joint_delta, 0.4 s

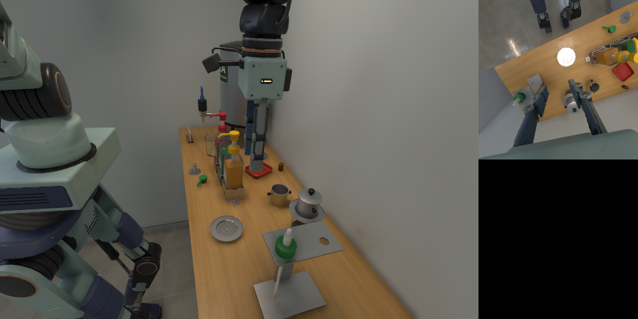R joints 72 47 86 105 -48 77 26, 467 -109 292, 0 1 -100, -1 100 1, 52. Torso joints 409. Base. Camera 380 -491 510, 13 85 -52, 99 -13 4

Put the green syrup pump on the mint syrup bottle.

R515548456393460539388500 T499 B500500500
